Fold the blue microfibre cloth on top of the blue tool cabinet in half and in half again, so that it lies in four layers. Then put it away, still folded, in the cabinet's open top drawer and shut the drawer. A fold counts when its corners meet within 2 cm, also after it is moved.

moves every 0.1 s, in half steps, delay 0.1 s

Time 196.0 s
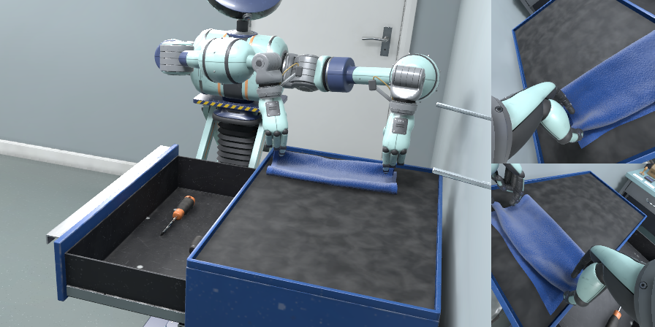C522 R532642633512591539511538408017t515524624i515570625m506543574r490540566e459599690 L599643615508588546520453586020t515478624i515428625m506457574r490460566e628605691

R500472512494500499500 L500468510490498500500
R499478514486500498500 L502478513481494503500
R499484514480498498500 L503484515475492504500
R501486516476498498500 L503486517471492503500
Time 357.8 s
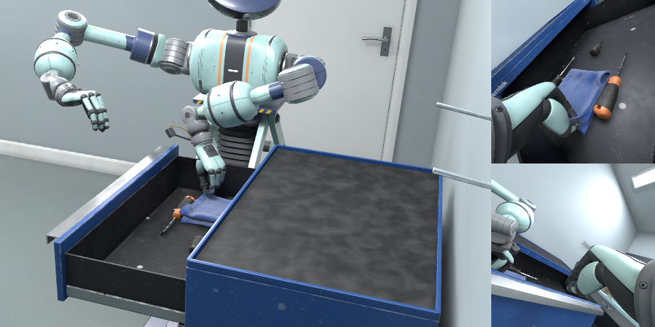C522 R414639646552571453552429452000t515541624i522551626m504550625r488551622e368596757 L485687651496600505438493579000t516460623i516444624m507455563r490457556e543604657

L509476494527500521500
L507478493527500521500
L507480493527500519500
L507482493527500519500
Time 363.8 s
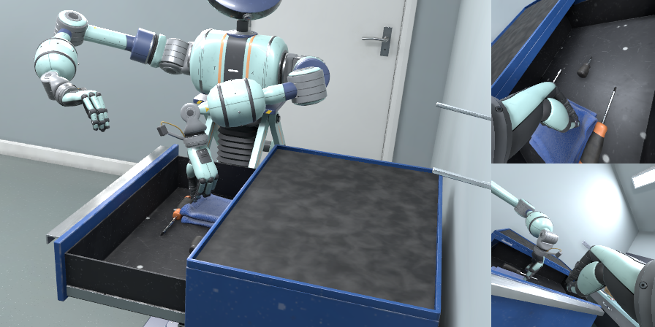C522 R414639646552571453553429452000t515541624i522551626m504550625r488551622e368596757 L478678624483596522439472574000t515457624i517447625m506457572r490460563e549605656

Lm500500497r500499498
Lr500499498
L501496504r500499499
hold
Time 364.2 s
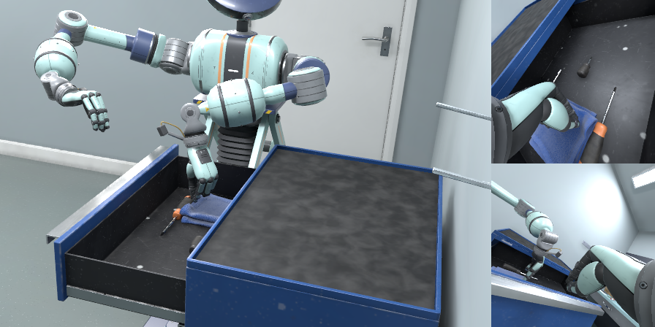C522 R414639646552571453552429452000t515541624i522551626m504550625r488551622e368596757 L478678624483596522439472574000t515458625i516447626m506457568r490459561e549605656

hold
hold
L500510512t500496498i501504499
L500520522
L500524524
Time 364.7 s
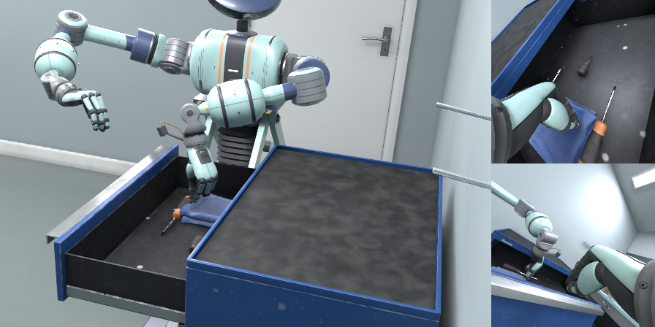C522 R414639646552571453552429452000t515541624i522551626m504550625r488551622e368596757 L478680626483596522439472574000t515458624i517447626m506457568r490459560e549606656

L500522522
L499520514
L499518506
L500514500
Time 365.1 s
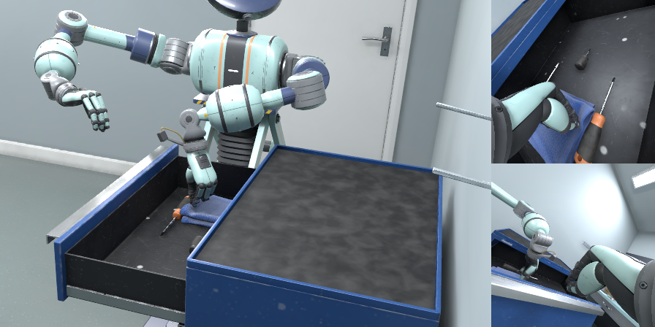C522 R414639646552571453552429452000t515541624i522551626m504550625r488551622e368596757 L477684628483596522439472574000t515458624i517447626m506457568r490459560e549608655

L500510498
L499506496t501491497i501508497
L497502493t501486495i502513494m500499498r500499499
L497498491m500500497r500499498
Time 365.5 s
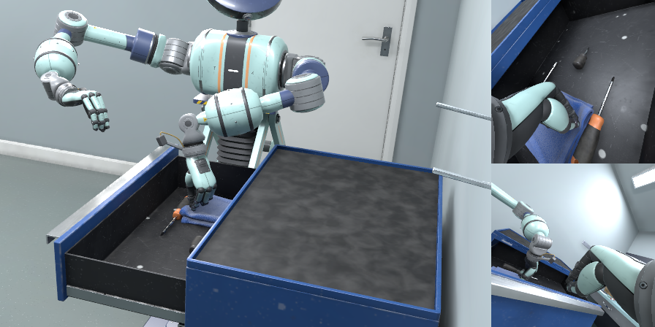C522 R414639646552571453552429452000t515541624i522551626m504550625r488551622e368596757 L477686627483596522439472574000t515458624i517448626m506457568r490459560e548610655

L497496493m500500497r500499497e483504503
Lm500500497
L500498500498500500500i502513495r500499498
Lm500499498
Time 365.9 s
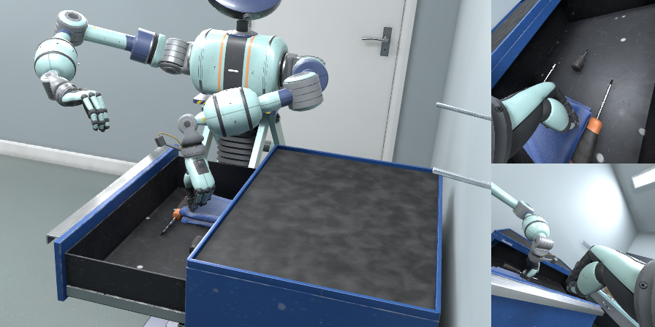C522 R414639646552571453552429452000t515541624i522551626m504550625r488551622e368596757 L476686626483596522439472574000t514457624i517448625m506456564r490458557e547609656

hold
Lt502487496r500500499
L502498500
L500500498
L498500498
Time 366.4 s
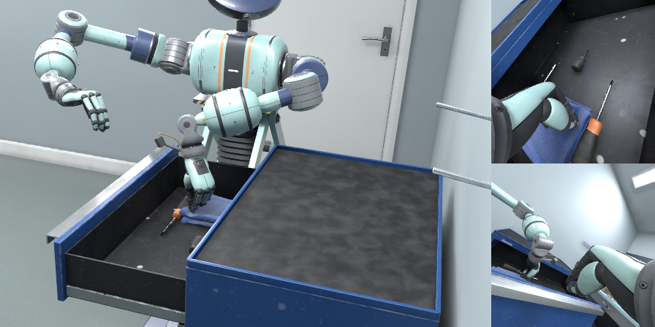C522 R414639646552571453552429452000t515541624i522551626m504550625r488551622e368596757 L476686625483596521439473575000t514457624i516447625m506455563r490457556e547609656

L498500498
L499498496
L499498496
hold
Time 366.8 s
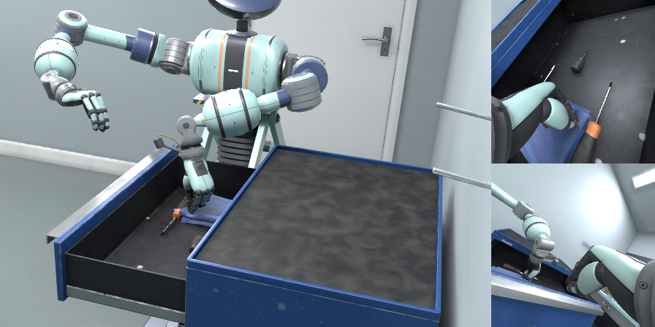C522 R414639646552571453552429452000t515541624i522551626m504550625r488551622e368596757 L476686623483596521439473575000t514457624i516447625m506455563r490457556e546610656

hold
hold
L500502502500502502500
L500506502
L500506500
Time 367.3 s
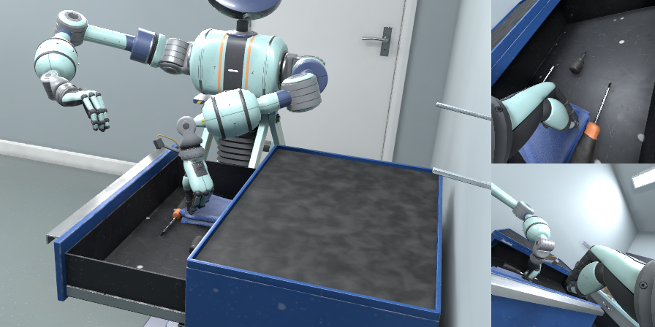C522 R414639646552571453552429452000t515541624i522551626m504550625r488551622e368596757 L475687623482596521440472575000t514457624i516447625m506455563r490457556e546610656

L499500496
L497498495
L497498495
hold
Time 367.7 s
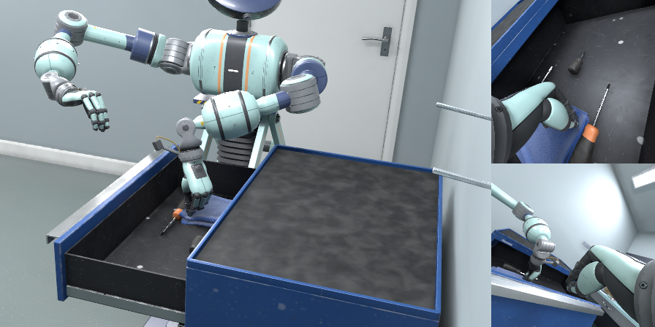C522 R414639646552571453552429452000t515541624i522551626m504550625r488551622e368596757 L475688622482596522440472575000t514457624i516447625m506455563r490457556e545611656

hold
hold
L500500500500498500500
L499500496
L499500496
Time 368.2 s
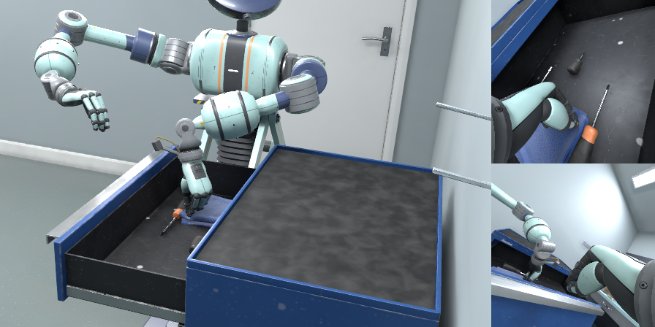C522 R414639646552571453552429452000t515541624i522551626m504550625r488551622e368596757 L475688621482596521440472575000t514457624i516447625m506455563r490457556e544611656

L498500498
L500500500
hold
L502498502
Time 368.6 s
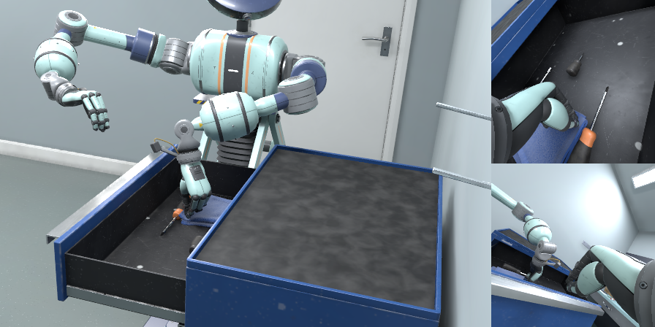C522 R414639646552571453552429452000t515541624i522551626m504550625r488551622e368596757 L474688620482596521440472575000t514457624i516447625m506455563r490457556e543612656

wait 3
L502492502
L502484502
L502480502
L503480505
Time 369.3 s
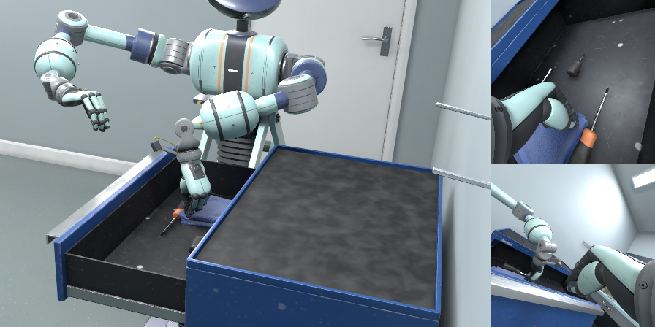C522 R414639646552571453552429452000t515541624i522551626m504550625r488551622e368596757 L474687620482596521440472575000t514457624i516447625m506455563r490457556e544611656

L505476507
L506474509t502487495
L506482509
L503494507500500498500
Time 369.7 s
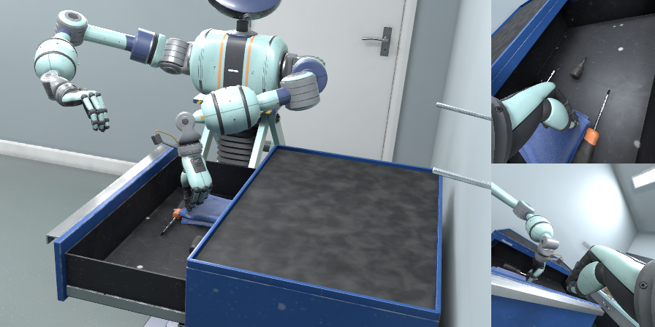C522 R414639646552571453552429452000t515541624i522551626m504550625r488551622e368596757 L475682621482596521440472575000t514456624i516447625m506455563r490457556e546608656

hold
hold
L504508513t502491497i502510497m500499498r500499499
L506516521t501497499i501504499m500500499r500500501
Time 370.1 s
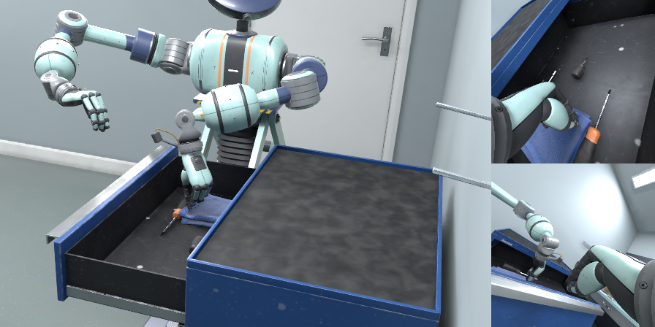C522 R414639646552571453552429452000t515541624i522551626m504550625r488551622e368596757 L475682621483596522439473575000t514456624i516447626m506455563r490457556e545608656

L507520519m500501502r500501502
L504520513t501497498m500501504r500502503
L501518506t501497498m500501504r500501503
L500516502t501494498i501506498m500500503r500501503e483512503
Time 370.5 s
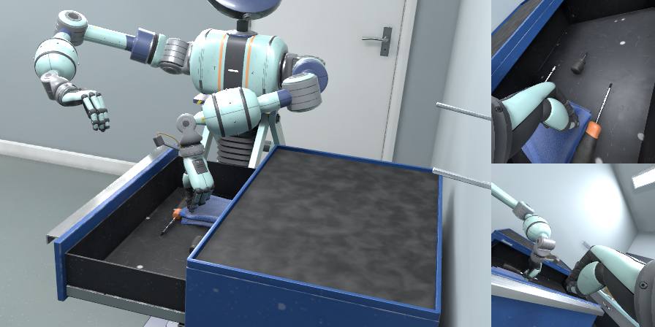C522 R414639646552571453552429452000t515541624i522551626m504550625r488551622e368596757 L476686624483596522439473575000t514458624i517446626m506456564r490458557e546610656

L498508498498500502500t502489496i502511496r500500501e479510502
L497502495t502487496i502513495m500500499r500500499e481512503
L497500495t502487495m500500497r500499498e481516503
L499498494r500499497e482520501
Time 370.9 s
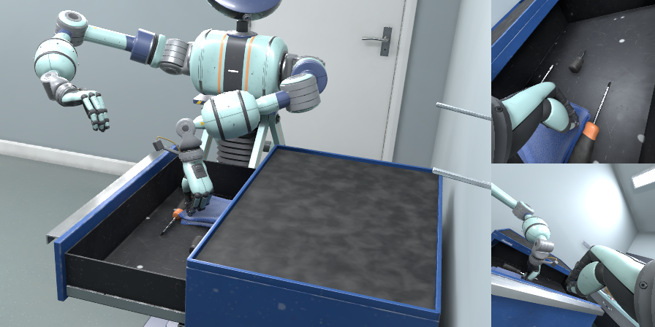C522 R414639646552571453552429452000t515541624i522551626m504550625r488551622e368596757 L475688623482596521439473575000t514457624i517447626m506456566r490458559e545610656

L499498494t502487496i502513495m500499498e482520501
L497498493m500499498
L497500493
L497498493t502487495
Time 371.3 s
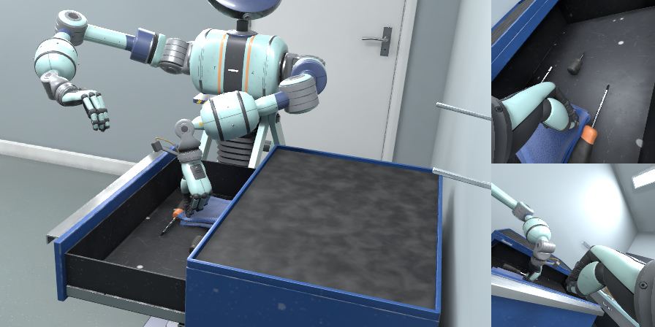C522 R414639646552571453553429452000t515541624i522551626m504550625r488551622e368595757 L474688621482596521439473575000t514456624i518447626m506455563r490457556e544611656

L499494496
L500488498
L502482502
L503478505
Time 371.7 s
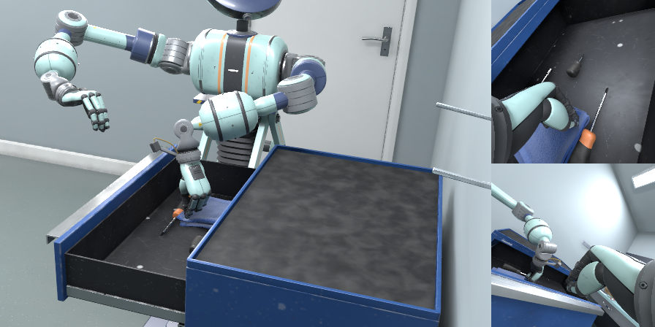C522 R414639646552571453552429452000t515541624i522551626m504550625r488551622e368596757 L474687619483596521439473575000t514456624i519447626m506455563r490457556e543611656

L506474509
L510472512
L508480512
hold
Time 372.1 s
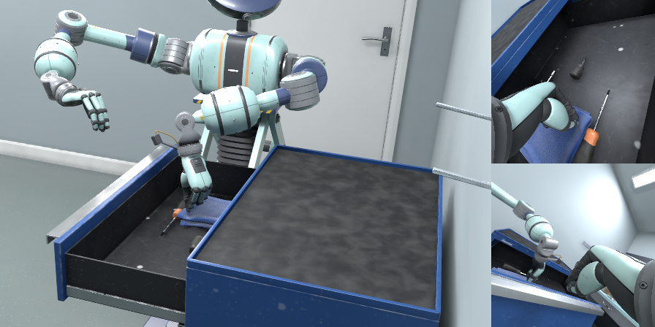C522 R414639646552571453552429452000t515541624i522551626m504550625r488551622e368596757 L475682620482596521439473575000t515456624i519447626m506455563r490457556e545609656

hold
hold
L508480512498504498500
L517460519497506495500t501491497i499510496m500500499r500499498
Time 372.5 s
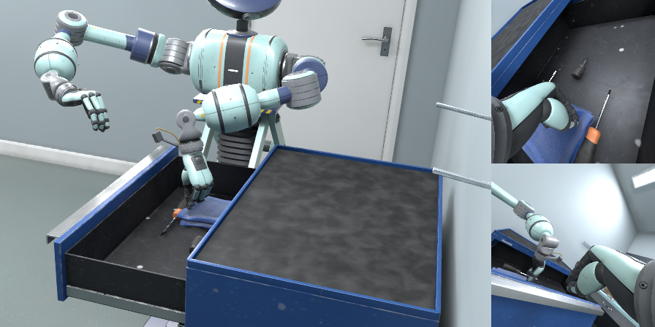C522 R414639646552571453552429452000t515541624i522551626m504550625r488551622e368596757 L475682621483596521440473575000t515456624i519447626m506455563r490457556e546608656

L528446527495508495500t501497499i499504499m500500501r500499500e514468502
L535446533493510495500t501498499m500501502r500501502
L542446536491512492500m500501504r500502504
L549452541490512490500t501497498m500501504
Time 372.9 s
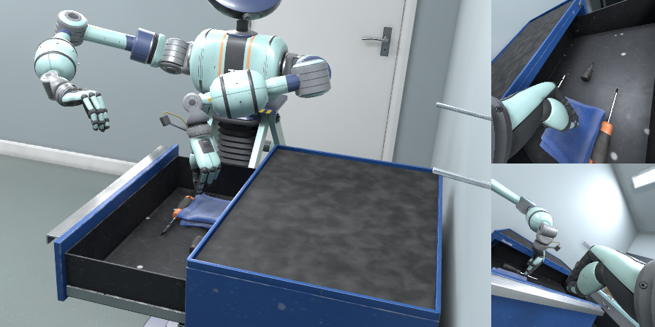C522 R414639646552571453552429452000t515541624i522551626m504550625r488551622e368596757 L482670627489598516445480581000t514458624i517447626m506456564r490458558e554598657

L557458545487514492500r500501502
L565462548485514491500m500500502r500500502
L568462551485514491500
L562466550487512492500e543474512
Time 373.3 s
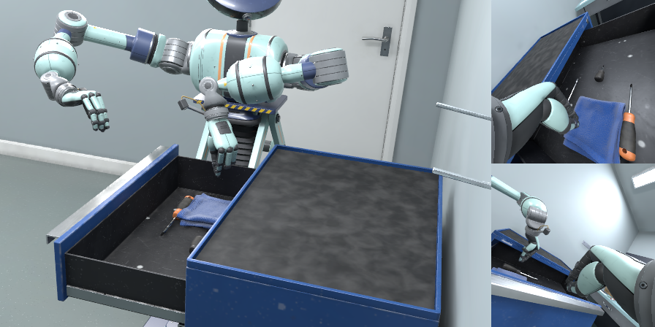C522 R414639646552571453552429452000t515541624i522551626m504550625r488551622e368596757 L494662635495600508452491587000t514458624i517447626m506456567r490459560e563592658

L552472540489510492500e532478512
L539478531493508493500
L521488518497504495500
hold
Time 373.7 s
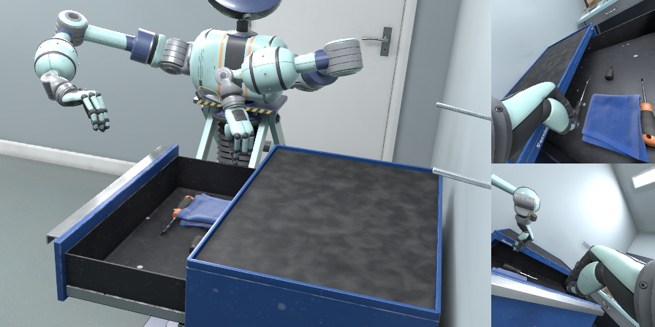C522 R414639646552571453552429452000t515541624i522551626m504550625r488551622e368596757 L504657643500600500458500591000t514458624i517447626m506456568r490458561e572586661

Li501503499
hold
hold
L501498504
L500506502500504500500t500500499i500500499m500500501
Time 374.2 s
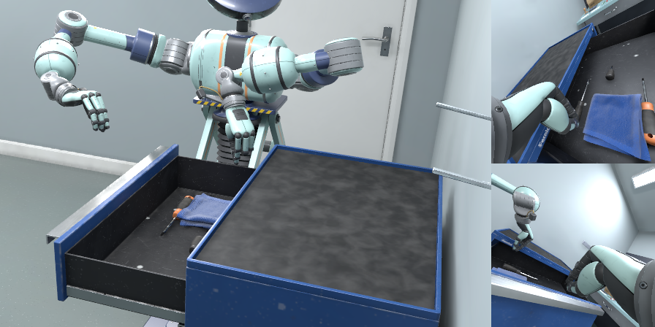C522 R414639646552571453552429452000t515541624i522551626m504550625r488551622e368596757 L504657643501600500458500591000t514458624i518447626m506456568r490458561e572586662

L496520501498512500500t500514502i499486502m500500503r500501502
L494532499496520499500t500529501i498475501m500500505r500501505
L492536499496522499500t500532500i497469500m500500505r500501505
L492538499496522499500i498479498
